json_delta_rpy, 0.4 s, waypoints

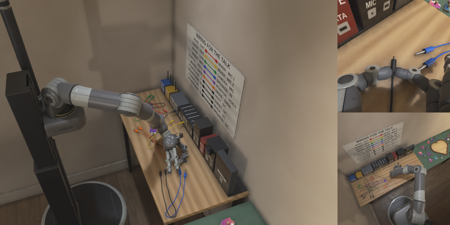R 650 -242 10, 36 -64 -68, -79 -60 16, 4, tips 0 -15 158, 30 110 169, 0 12 160, -30 116 164. Base. Camera 156 -1349 1382, 26 72 -64, 94 -35 -1

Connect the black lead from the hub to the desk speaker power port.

{"arm": {"position": {"x": 3.8, "y": 12.3, "z": 27.4}, "rotation": {"roll": 0.3, "pitch": -1.0, "yaw": 2.8}, "grip": 0.00, "thumb": {"thumb_x": 0.0, "thumb_y": 16.8, "thumb_z": -11.4}, "index": {"index_x": 0.0, "index_y": -5.7, "index_z": 3.5}, "middle": {"middle_x": 0.0, "middle_y": -25.5, "middle_z": -17.0}, "ring": {"ring_x": 0.0, "ring_y": -8.2, "ring_z": 6.2}}, "base": {"forward": 0.1, "left": 0.0, "turn_left": 0.0}}
